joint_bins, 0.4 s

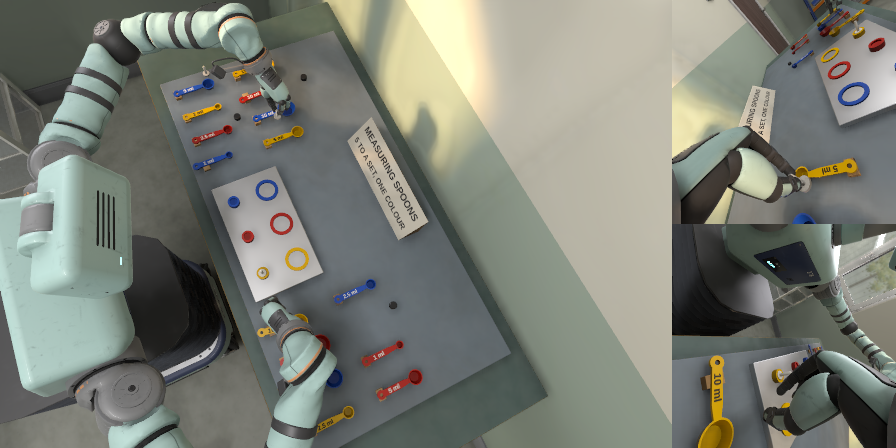R joints 86 99 -45 125 -64 75 84, 455 -196 97, 24 15 -96, -42 91 4, 10, tips 13 24 104, 13 56 105, 5 37 62. L joints 93 79 -45 92 -98 88 131, 625 247 109, 0 3 -100, -51 86 3, 0, tips 13 -31 105, 14 -45 106, 5 -37 55. Torso joints 51. Base. Camera 477 -267 898, 19 24 -95, 90 -42 8

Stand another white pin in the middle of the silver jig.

121 153 124 118 132 140 148 31 128 128 128 128 128 128 128 128 128 134 114 130 174 125 128 153 0 128 128 128 128 128 128 128 128 128 128 128 128 128
